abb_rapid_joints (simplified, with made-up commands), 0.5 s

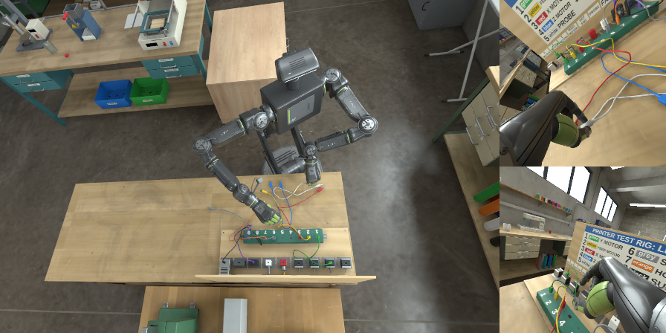R joints 27 95 -40 108 136 -10 -23, 498 -381 225, 41 45 -79, 88 0 47, 13, tips 15 27 124, 15 67 125, 6 43 74, -10 40 66, -21 39 60. L joints 80 4 -105 110 36 -78 94, 369 -118 57, 1 -1 -100, -92 40 -1, 0, tips 15 -36 124, 16 -56 125, 7 -45 63, -10 -43 55, -22 -42 50. Torso joints 467. Base. Camera 821 -507 1492, -45 9 -89, 48 87 -15
T_ROB_R: MoveAbsJ [27.2,95.3,-40.4,108.4,136.0,-9.6,-22.6], v10, fine, tool0;
T_ROB_R: g_MoveTo 13.0;
T_ROB_R: Set_thumb [14.8,27.1,124.2];
T_ROB_R: Set_index [15.2,67.0,125.3];
T_ROB_R: Set_middle [6.2,43.1,74.1];
T_ROB_R: Set_ring [-9.7,40.4,66.2];
T_ROB_R: Set_little [-21.0,39.4,59.6];
T_ROB_L: MoveAbsJ [79.8,3.6,-105.3,109.8,36.2,-77.7,93.7], v10, fine, tool0;
T_ROB_L: g_MoveTo 0.0;
T_ROB_L: Set_thumb [15.0,-35.6,124.1];
T_ROB_L: Set_index [16.1,-56.1,125.0];
T_ROB_L: Set_middle [6.6,-45.2,62.5];
T_ROB_L: Set_ring [-9.9,-43.2,55.5];
T_ROB_L: Set_little [-21.9,-41.9,50.4];
Set_torso [466.8];
Set_base [0.0,0.0,0.0];

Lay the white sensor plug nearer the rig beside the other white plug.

T_ROB_R: MoveAbsJ [27.0,95.3,-40.1,108.5,135.6,-9.6,-22.2], v10, fine, tool0;
T_ROB_R: g_MoveTo 12.8;
T_ROB_R: Set_thumb [14.1,26.2,124.3];
T_ROB_R: Set_index [14.9,66.9,124.9];
T_ROB_R: Set_middle [6.1,43.3,74.4];
T_ROB_R: Set_ring [-9.8,40.4,65.4];
T_ROB_R: Set_little [-20.8,39.4,59.7];
T_ROB_L: MoveAbsJ [72.7,-1.2,-108.8,109.3,30.7,-88.6,107.6], v150, fine, tool0;
T_ROB_L: Set_thumb [16.9,-49.3,119.7];
T_ROB_L: Set_index [17.9,-43.8,120.1];
T_ROB_L: Set_middle [6.6,-45.2,62.4];
T_ROB_L: Set_ring [-10.0,-43.5,55.3];
T_ROB_L: Set_little [-21.5,-41.9,50.3];
